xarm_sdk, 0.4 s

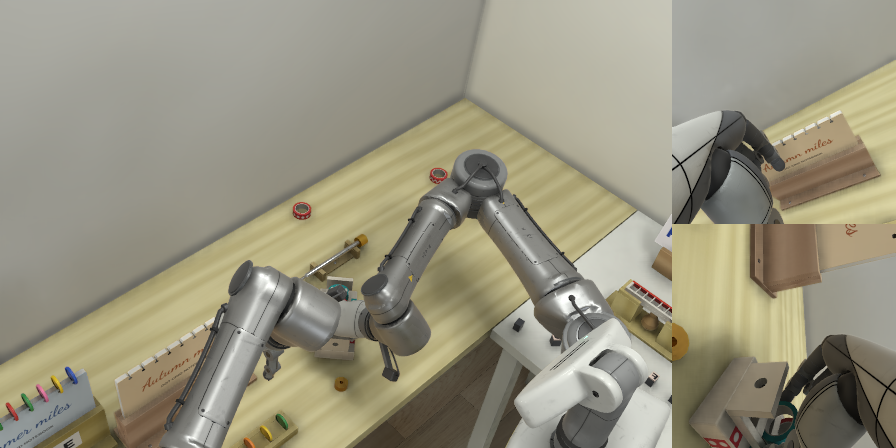R 539 -154 52, 34 -55 -76, 88 48 4, 28, tips 13 19 134, 16 78 135, 7 49 68, -11 47 60. L 527 128 272, 0 0 -100, -100 0 0, 43, tips 12 -10 134, 16 -92 135, 6 -47 80, -11 -44 72. Base. Camera 68 688 1321, 35 -60 -72, -82 -56 7
right.set_servo_cartesian([539.3, -154.2, 52.3, 176.6, 40.4, 116.7])
right.set_gripper_position(232)
right.move_thumb(13.4, 18.8, 134.0)
right.move_index(16.3, 77.6, 135.4)
right.move_middle(7.0, 48.9, 67.6)
right.move_ring(-10.8, 47.0, 60.3)
left.set_servo_cartesian([526.5, 128.2, 271.6, 179.9, 0.0, -90.0])
left.set_gripper_position(354)
left.move_thumb(11.9, -10.0, 134.0)
left.move_index(16.2, -91.7, 135.4)
left.move_middle(6.3, -47.0, 80.1)
left.move_ring(-10.7, -43.9, 71.7)
base.move(0.0, 0.0, 0.0)

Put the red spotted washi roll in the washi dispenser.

right.set_servo_cartesian([539.4, -153.9, 57.4, 176.6, 40.4, 116.7])
right.set_gripper_position(373)
right.move_thumb(11.4, 8.8, 134.1)
right.move_index(16.3, 92.3, 135.4)
right.move_middle(7.1, 47.9, 78.3)
right.move_ring(-10.8, 44.2, 70.1)
left.set_servo_cartesian([526.6, 128.4, 271.5, 179.9, 0.0, -90.0])
left.set_gripper_position(356)
left.move_thumb(11.8, -10.6, 133.9)
left.move_index(16.2, -92.2, 135.4)
left.move_middle(6.5, -47.0, 80.4)
left.move_ring(-10.7, -43.9, 71.8)
base.move(0.1, 0.0, 0.0)
